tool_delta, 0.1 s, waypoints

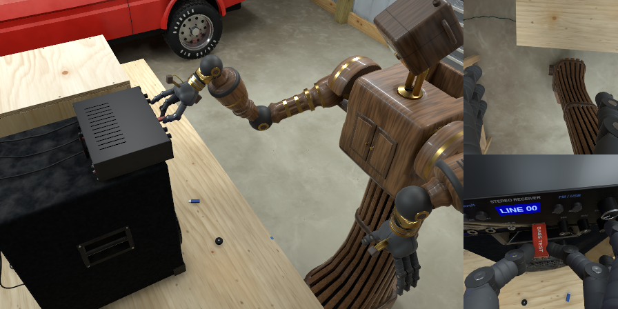R -233 846 1093, -69 65 -30, -41 -2 91, 11, tips 0 -15 143, 23 78 145, 0 14 145, -23 79 145. L 390 914 568, 0 100 0, -46 0 89, 126, tips 0 76 145, 23 -74 147, 0 -74 147, -23 -74 147. Camera 2270, 0 68 73, 100 1 0

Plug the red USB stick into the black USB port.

R501500513500506500490t500526486i500500500m500461475r500501500 L506501502500499500500
